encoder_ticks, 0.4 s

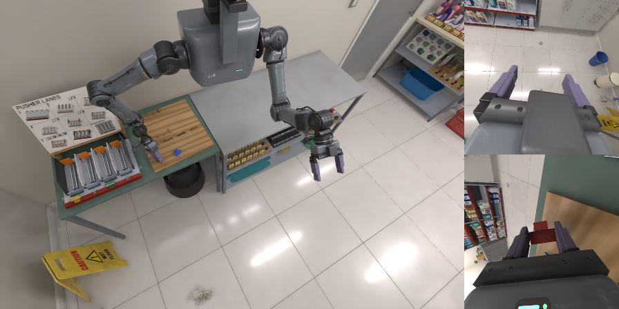R joints -7 73 -98 89 55 3 -40, 128 -452 910, 64 24 -73, -59 -46 -66, 51. L joints 33 2 -9 105 19 -86 -10, 675 219 1366, 78 0 -62, 0 -100 0, 94. Torso joints 677. Base. Camera 853 -270 2075, -46 20 -87, 33 94 4
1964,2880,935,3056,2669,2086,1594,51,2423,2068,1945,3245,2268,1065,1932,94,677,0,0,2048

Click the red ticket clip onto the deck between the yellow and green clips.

1978,2896,952,3040,2598,2199,1781,41,2423,2068,1945,3245,2268,1065,1932,94,677,0,0,2048
